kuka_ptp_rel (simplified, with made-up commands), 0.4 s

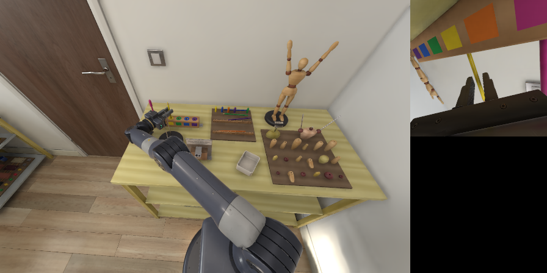R joints -52 86 23 -91 87 -71, 656 403 108, 83 -56 0, 56 83 0, 19. Torso joints 441. Base. Head 4 50. Camera 18 161 662, 64 4 -77, 7 -100 0

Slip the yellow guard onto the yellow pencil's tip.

PTP_REL {A1 -3.55, A2 -3.84, A3 3.16, A4 1.98, A5 3.03, A6 1.12}
